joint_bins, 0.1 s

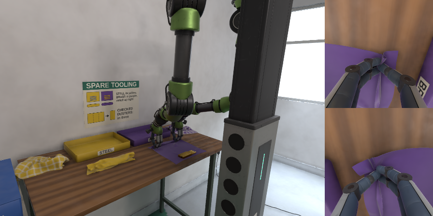R joints -14 -10 85 -15 -37 -157, 437 -150 858, 0 0 -100, -100 0 0, 0, tips 0 -5 146, 12 3 147, -12 5 148. L joints -33 -3 78 -30 -44 -131, 436 38 858, 0 0 -100, 100 0 0, 0, tips 0 6 146, 12 -4 147, -12 -4 147. Torso joints 839. Base. Camera -430 777 1344, 73 -66 -21, -66 -75 4

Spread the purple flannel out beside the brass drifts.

127 125 135 128 124 128 0 128 128 128 128 128 128 128 128 128 127 125 136 129 124 126 1 128 128 128 128 128 128 128 128 128 128 128 128 128
